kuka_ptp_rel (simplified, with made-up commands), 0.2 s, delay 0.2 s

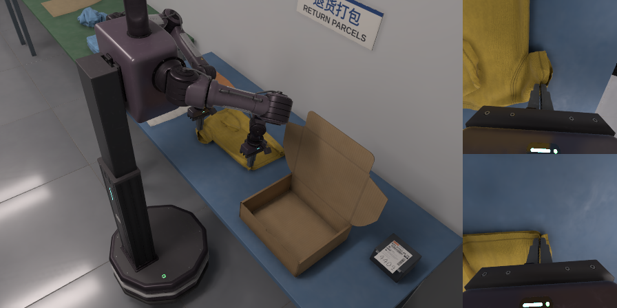R joints 79 44 -123 97 -53 -9 -130, 385 -234 830, -9 0 -100, -100 -1 9, 3. L joints 75 24 -116 105 -62 -19 80, 322 71 854, -6 0 -100, -100 -2 6, 2. Torso joints 849. Base. Camera -424 -1102 2042, 45 56 -70, 80 -60 4

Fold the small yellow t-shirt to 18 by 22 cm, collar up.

R: PTP_REL {A1 0.33, A2 -1.37, A3 0.47, A4 -2.66, A5 -1.89, A6 3.54, A7 -0.75}
R: GRIP(5.2)
L: PTP_REL {A1 2.26, A2 -0.25, A3 0.28, A4 -1.72, A5 -0.49, A6 4.84, A7 -1.23}
L: GRIP(4.9)
SET_torso({t1 1.3})
